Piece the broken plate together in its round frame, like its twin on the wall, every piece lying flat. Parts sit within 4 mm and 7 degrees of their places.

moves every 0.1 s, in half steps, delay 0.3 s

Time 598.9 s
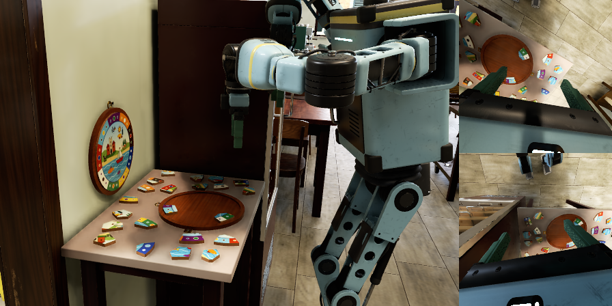C517 R540563595501600500504500400110e553450644 L505576521500600500505500400110e548525458

hold
L504500492
L509500480
L517500455
L528500427
L537500407
L541500399
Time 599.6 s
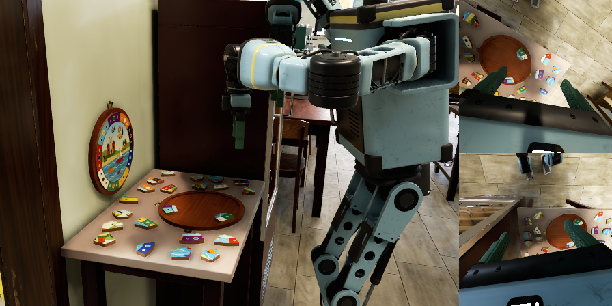C517 R540563596501600500504500400110e553450644 L507576516500600500505500400110e552525454

L541500396
L541500396
L536500411
L530500426
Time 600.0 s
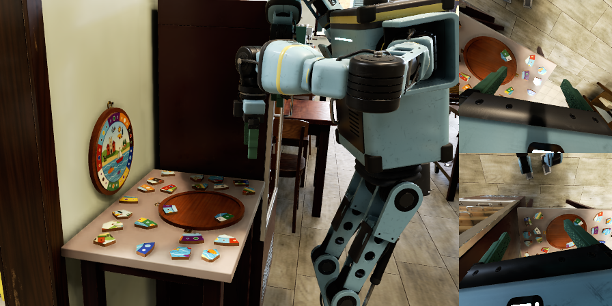C517 R540563595500600500504500400110e553450644 L515576497500600500505500400110e565524443

L521500449
L511500473
L504500489
hold
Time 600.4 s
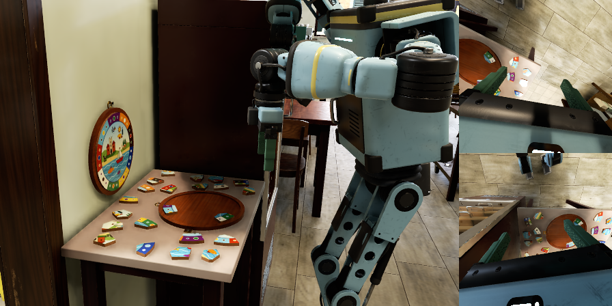C517 R540563595500600500504500400110e553450644 L522576479500600500505500400110e583521434

hold
hold
B498502495
B494505482
B489510464
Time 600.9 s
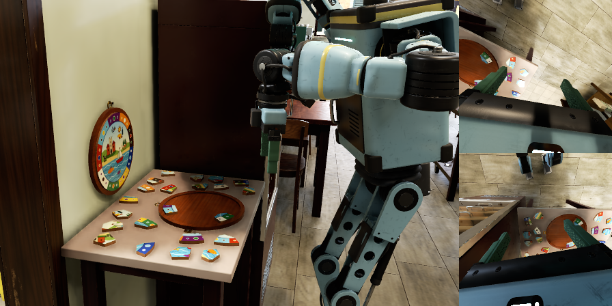C517 R540563595501600500504500400110e553450644 L523576476500600500505500400110e586520433

B485515449
B482519441
B480520438
B481518441
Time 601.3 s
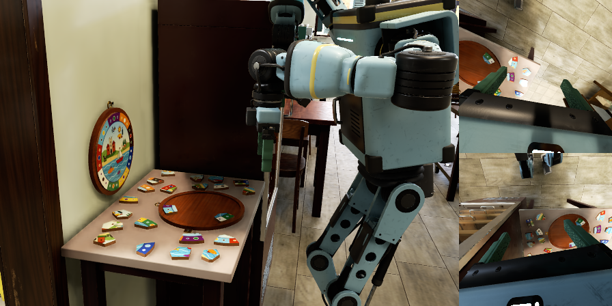C517 R543563598501600500498500400110e559450645 L520576480500600500499500400110e581520433

B484516448
L498500501 B489511462
B494506477
B499502491
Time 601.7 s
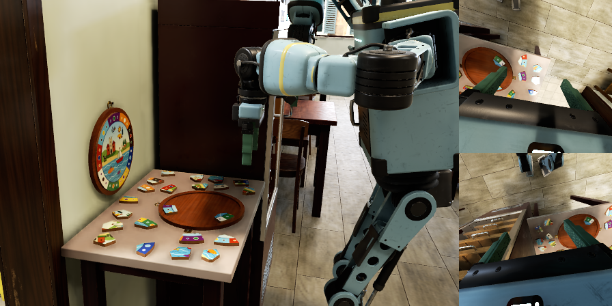C517 R559562601500600500478500402110e586450645 L512576491500600500479500402110e560520433

B502501491
B504501480
B505503467
B507504456
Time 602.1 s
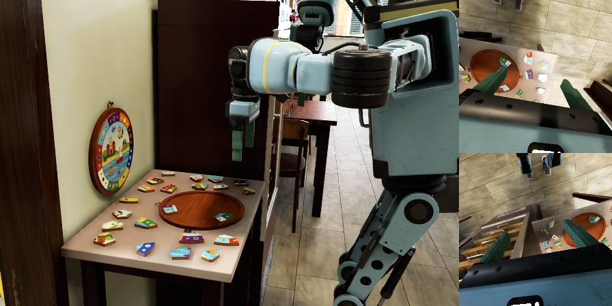C517 R563563602500600500472500404110e591450645 L509576495500600500473500404110e554520434

B508505447
B509505439
B511505431
B512505428
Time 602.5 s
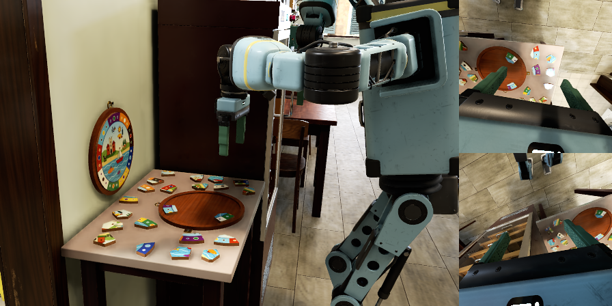C517 R565563609500600500461500408110e598450648 L499576508500600500462500407110e535520444

B512506425
B512506424
B512506426
B511506429
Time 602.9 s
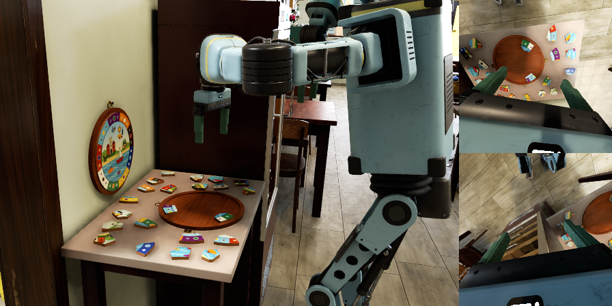C517 R571563620500600499442500418110e613450651 L485576535500600500443500418110e506520466

B510505434
B509505441
B508504449
B507503459
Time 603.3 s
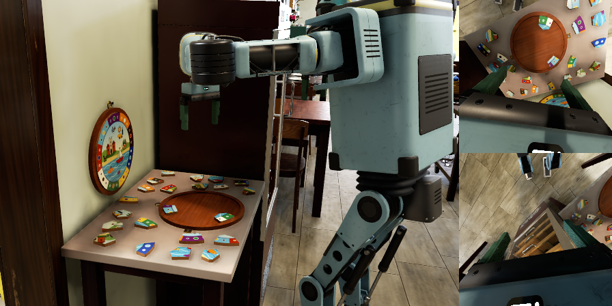C517 R580563629500600499426500433110e627450650 L477576567500600500426500432110e482520493

B505503469
B503502481
B501501493
hold
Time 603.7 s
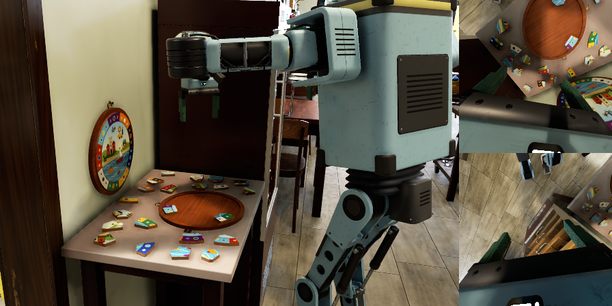C517 R586563635500600499417500445110e635450649 L476576588500600500417500444110e471520512

hold
hold
hold
L499514506500500500460
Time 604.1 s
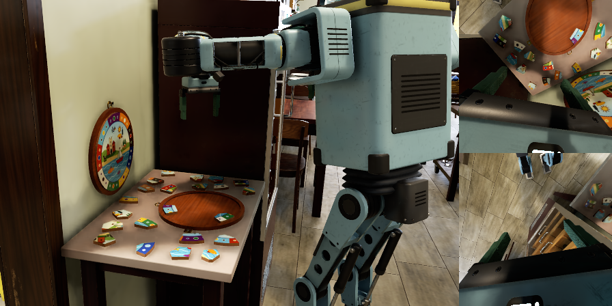C517 R587563635500600499415500447110e636450648 L476576591500600500416500446110e470520514

L499534514500500500460
L499564527500498500465
L499590540
L498606545
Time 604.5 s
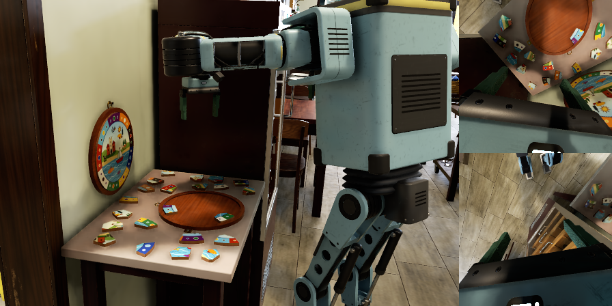C517 R587563635500600499415500447110e636450648 L476577591500600500416500446100e470521514

L497612547
L498614548501498502500e506546560
L498608545e508546560
L497592541e510544554
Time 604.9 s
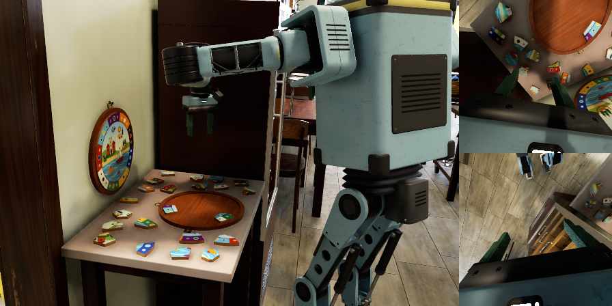C517 R587563635500600499415500447110e636450648 L475595599500600499416500445065e469528523

L499572530e512536542
L498542520
L500524510
hold
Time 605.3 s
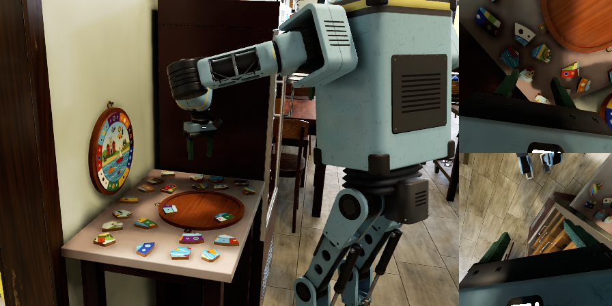C517 R588563635500600499415500447110e636450648 L475619608500600499417499444065e471539536

L498502501500498500500
hold
L500500500500500500500
hold
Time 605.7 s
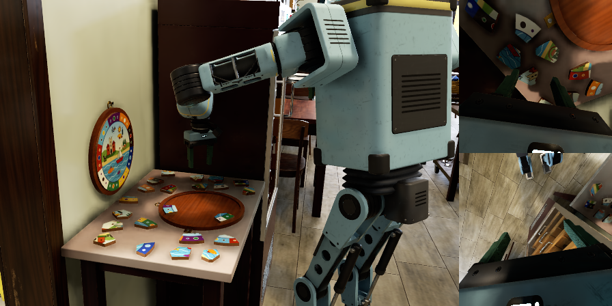C517 R588563635500600499415500447110e636450648 L475625611499600500417499444065e473542540

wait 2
L499512511500500500506
L496524524
L495536538500498500500
L492542543500496500500
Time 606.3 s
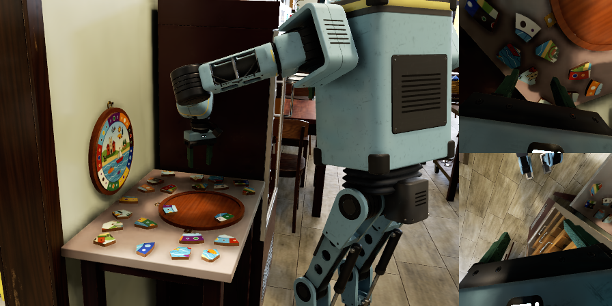C517 R587563635500600499415500447110e636450648 L475626612499600500417499444065e473543541

L494534534
L497518518
L499506506
hold
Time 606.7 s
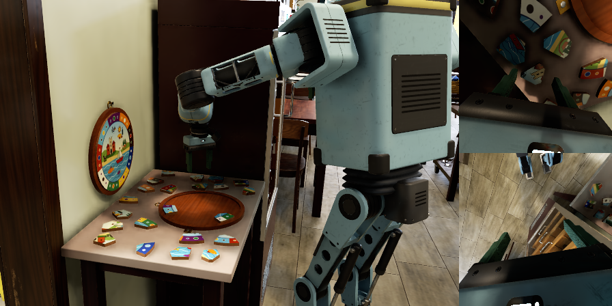C517 R587563635500600499415500447110e636450648 L474633619500600499418499443071e476547549

L500500500
hold
hold
hold
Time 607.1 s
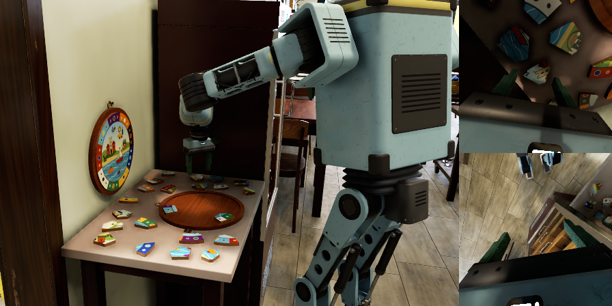C517 R587563635500600499415500447110e636450648 L473635621500600500418499443071e477548551

hold
L497500500500498500500
L496502498500496500500
L496506498
L497510500
L500512500
L500512500
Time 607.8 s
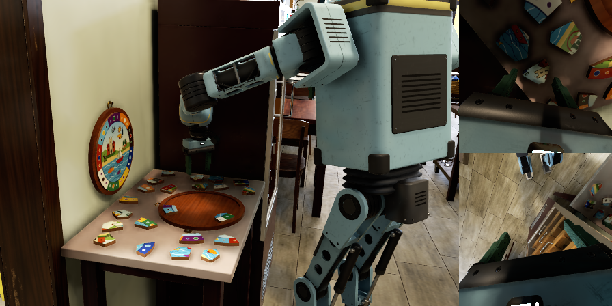C517 R587563635500600499415500447110e636450648 L473635621500600500419499441071e477548551

L500510500
L501510502
L501512502
L500512500
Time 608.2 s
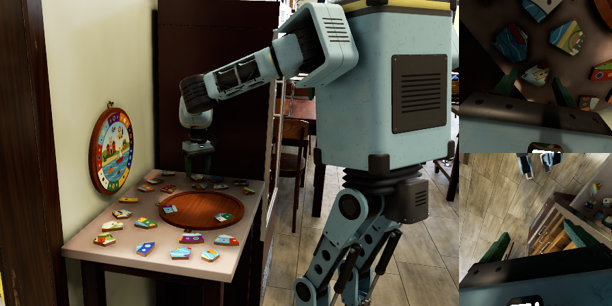C517 R587563635500600499415500447110e636450648 L472638621500600499419499441071e478550552

L499510498
L500508500
L500506500
L500504500
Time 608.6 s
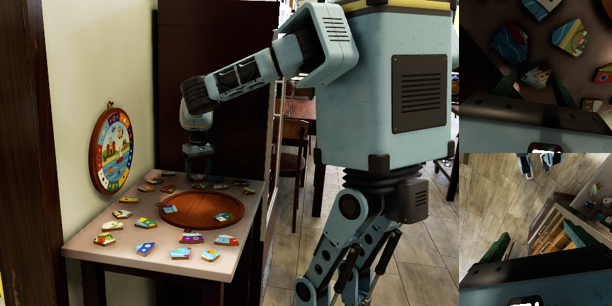C517 R587563635500600499415500447110e636450648 L473641621499600500419499441071e479551553

L500504500
L500504500
L500504500
L501504502
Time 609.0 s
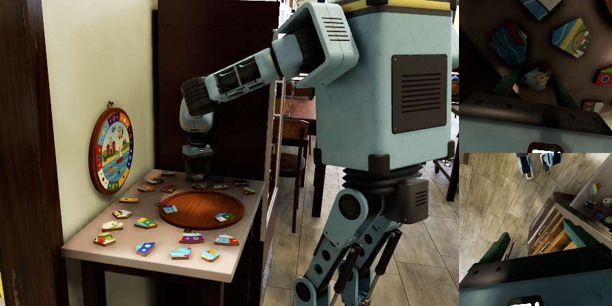C517 R587563635500600499415500447110e636450648 L473642621499600500419499441071e479552553

L500500500
hold
hold
hold
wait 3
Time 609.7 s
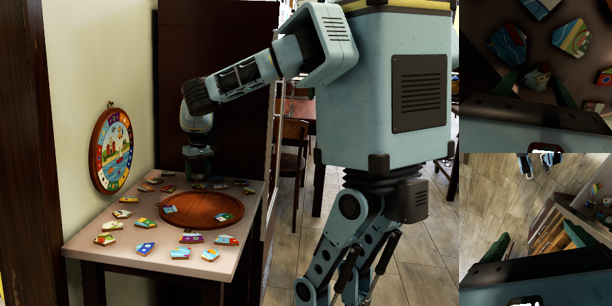C517 R588563635500600499415500447110e636450648 L473642621500600500419499441071e479552553

L500498500500500500477
hold
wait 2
L500498500
L500488500
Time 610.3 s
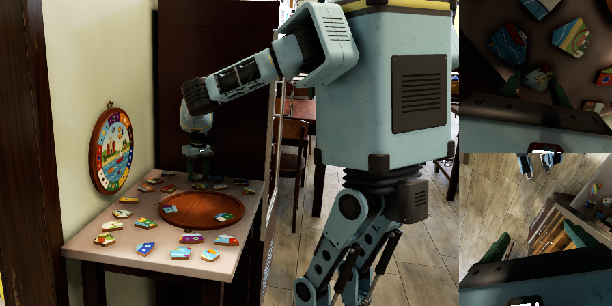C517 R587563635500600499415500447110e636450648 L473642621500600500419499441053e479552553

L500478497500498500500
L500470487500490500500
L497470468500478500500
L494478440500458500500
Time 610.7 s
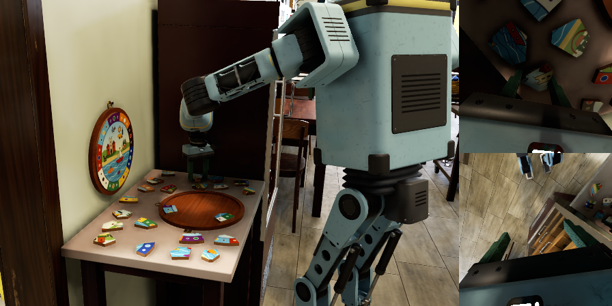C517 R587563635500600499415500447110e636450648 L473640621499600500419499441053e479551552

L494488414499442498500
L493494400502436499500
L492498393502436499500
L492500390499434498500
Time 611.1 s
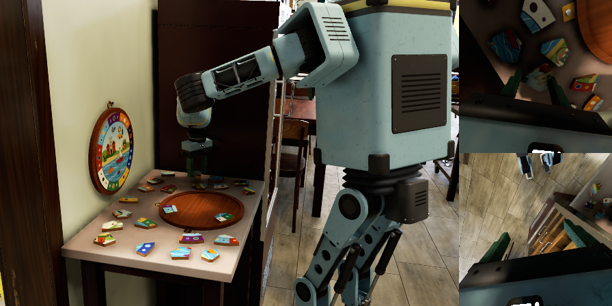C517 R587563635500600499415500447110e636450648 L471634608499600500441499419053e475547539

L492500393499434498500e498462416
L492502390500434500500
L492502390500434500500
L491500391500434500500
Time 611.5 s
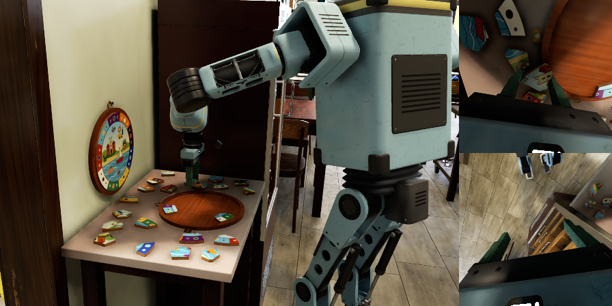C517 R587563635500600499415500447110e636450648 L469634584500600500487500401053e473540518

L492500393500436500500
L493504413499442498500
L495508434499448498500
L496508457500464500500
